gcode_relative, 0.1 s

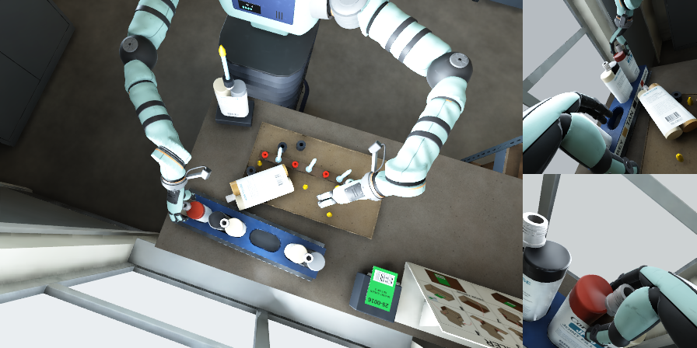R 706 -24 185, 1 19 -98, 100 -9 -1, 45, tips 13 9 105, 18 67 106, 3 67 106. L 549 341 272, -14 -16 -98, -74 68 0, 65, tips 12 -1 104, 18 -79 105, 4 -78 105. Base. Camera 722 204 1061, -20 -7 -98, -31 95 0

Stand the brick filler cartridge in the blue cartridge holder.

T1 G91 G1 X0.5 Y0.2 Z0.2 A0.0 B0.0 C0.0 S46.4
T2 G91 G1 X0.0 Y0.0 Z0.0 A0.0 B0.0 C0.0 S65.4
